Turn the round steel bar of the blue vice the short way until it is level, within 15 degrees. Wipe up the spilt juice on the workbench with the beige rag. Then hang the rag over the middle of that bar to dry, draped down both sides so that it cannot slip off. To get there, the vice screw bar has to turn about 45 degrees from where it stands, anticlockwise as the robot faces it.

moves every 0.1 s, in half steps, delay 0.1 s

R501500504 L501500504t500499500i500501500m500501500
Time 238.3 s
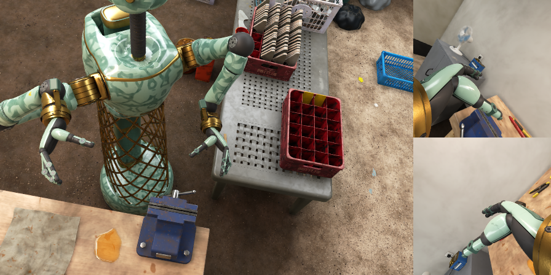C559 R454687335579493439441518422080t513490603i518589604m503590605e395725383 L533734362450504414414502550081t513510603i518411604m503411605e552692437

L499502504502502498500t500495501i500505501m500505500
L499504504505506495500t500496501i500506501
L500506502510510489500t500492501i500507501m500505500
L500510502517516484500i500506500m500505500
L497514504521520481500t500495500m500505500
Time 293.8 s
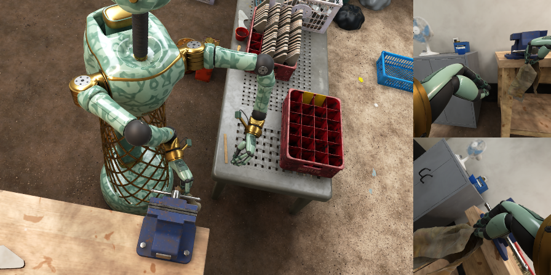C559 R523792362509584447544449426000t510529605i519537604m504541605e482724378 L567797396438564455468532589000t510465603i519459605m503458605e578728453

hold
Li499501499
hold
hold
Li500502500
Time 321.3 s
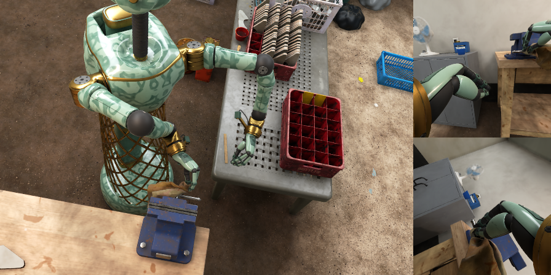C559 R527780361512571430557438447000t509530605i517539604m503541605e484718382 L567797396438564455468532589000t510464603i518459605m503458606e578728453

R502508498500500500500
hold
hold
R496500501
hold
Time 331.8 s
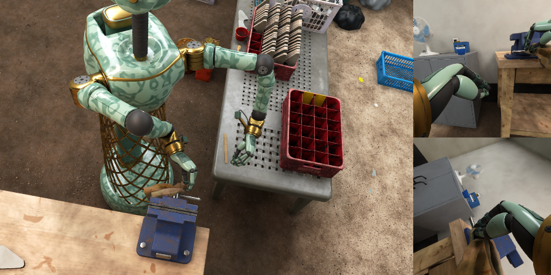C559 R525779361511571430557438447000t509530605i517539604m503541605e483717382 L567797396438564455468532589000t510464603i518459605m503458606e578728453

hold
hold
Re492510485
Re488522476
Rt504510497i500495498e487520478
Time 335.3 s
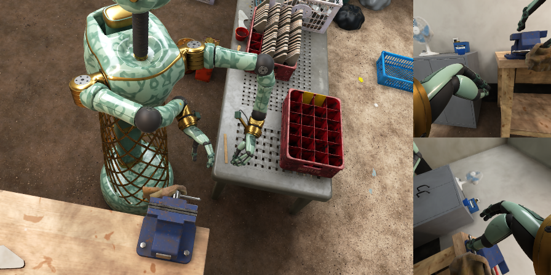C559 R534770381511571430558438446061t512502605i518576605m504576606e488722387 L567797396438564455468532589000t510464603i518459605m503458606e578728453

R496500501
hold
hold
hold
hold
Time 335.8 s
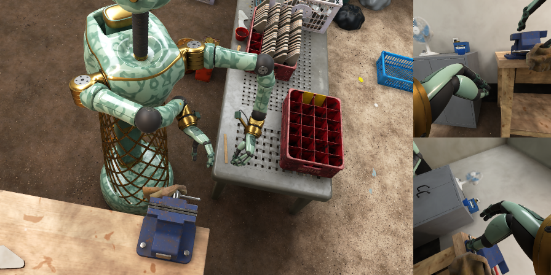C559 R534770381511571430558438447061t512502605i518576605m504576606e489722387 L567797396438564455468532589000t510464603i518459605m503458606e578728453

hold
hold
hold
hold
hold
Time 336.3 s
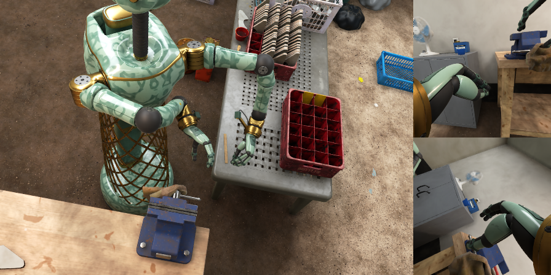C559 R534770381511571430558438447061t512502605i518576605m504576606e489722387 L567797396438564455468532589000t510464603i518459605m503458606e578728453

hold
hold
hold
hold
hold
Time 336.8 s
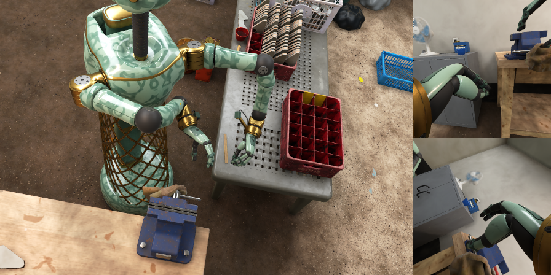C559 R534770381511571430558438447061t512502605i518576605m504576606e489722387 L567797396438564455468532589000t510464603i518459605m503458606e578728453

hold
hold
hold
hold
hold
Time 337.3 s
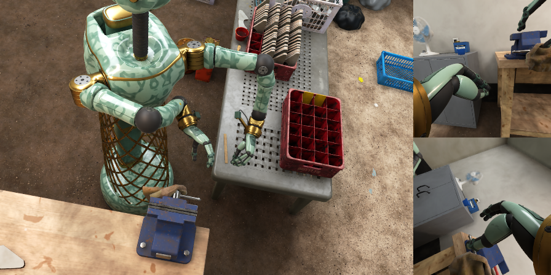C559 R534770381511571430558438447061t512502605i518576605m504576606e489722387 L567797396438564455468532589000t510464603i518459605m503458606e578728453

hold
hold
hold
hold
hold
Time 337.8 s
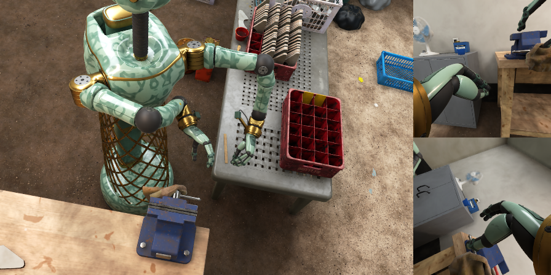C559 R534770381511571430558438447061t512502605i518576605m504576606e489722387 L567797396438564455468532589000t510464603i518459605m503458606e578728453

hold
hold
hold
hold
hold
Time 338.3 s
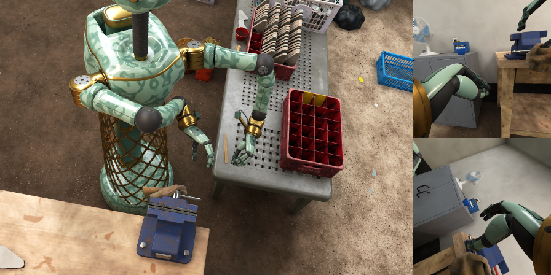C559 R534770381511571430558438447061t512502605i518576605m504576606e489722387 L567797396438564455468532589000t510464603i518459605m503458606e578728453

hold
Lt500501500i499500500m500500499
Lt500510501i501490502m500491501
Lt500521501i501479502m500478502
Lt501524500i500478500m500477500
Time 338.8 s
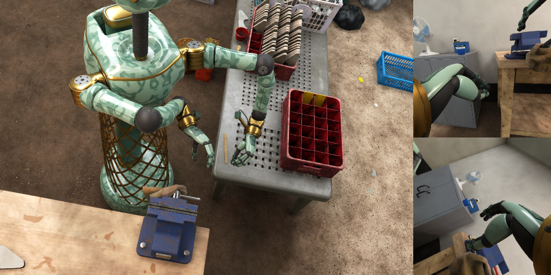C559 R534770381511571430558438447061t512502605i518576605m504576606e489722387 L567797396438564455468532589002t510469604i518455606m503453606e578728453

Lt501517500m501485499
Li499490499m501492499
Lt501503500m500497499
hold
hold
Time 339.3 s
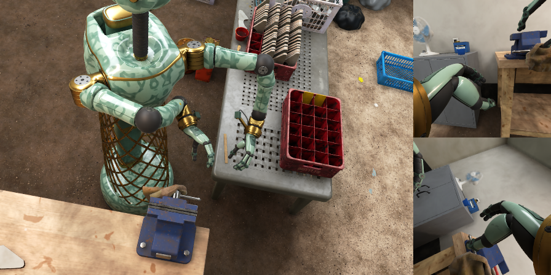C559 R534770381511571430558438447061t512502605i518576605m504576606e489722387 L567797396438564455468532589043t511489604i518433606m503433605e578728453

Lt501500500
hold
Lt501500500
hold
hold
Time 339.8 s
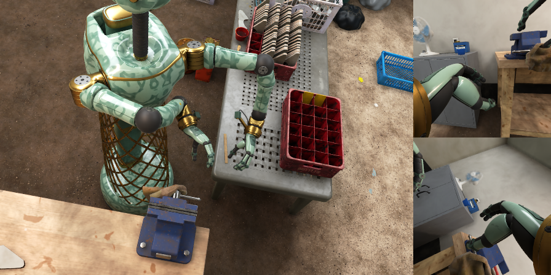C559 R534770381511571430558438447061t512502605i518576605m504576606e489722387 L567797396438564455468532589044t512489604i518433606m503433605e578728453

hold
hold
L496498501
L494498501
hold
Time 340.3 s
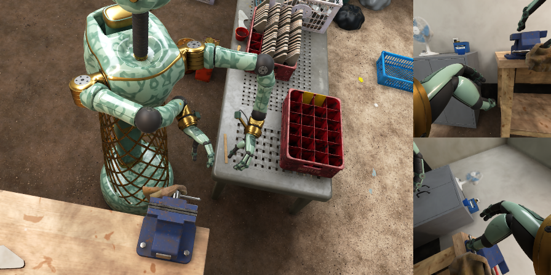C559 R534770381511571430558438447061t512502605i518576605m504576606e489722387 L567797396438564455468532589044t512489604i518433606m503433605e578728453

hold
hold
hold
hold
hold
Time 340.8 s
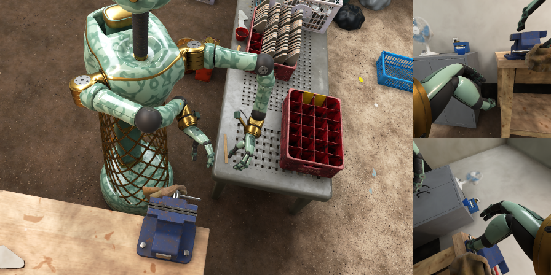C559 R534770381511571430558438447061t512502605i518576605m504576606e489722387 L566797396438564455468532589044t512489604i518433606m503433605e578728453

hold
hold
hold
hold
hold
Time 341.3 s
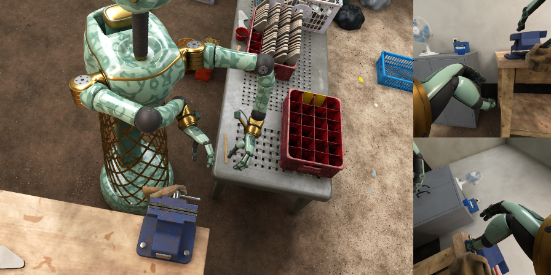C559 R534770381511571430558438447061t512502605i518576605m504576606e489722387 L566797396438564455468532589044t512489604i518433606m503433605e578728453

hold
hold
hold
hold
hold
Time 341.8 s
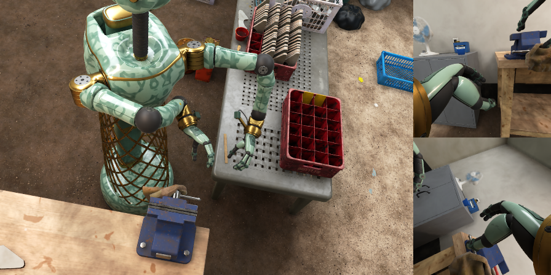C559 R534770381511571430558438447061t512502605i518576605m504576606e489722387 L566797396438564455468532589044t512489604i518433606m503433605e578728453

done
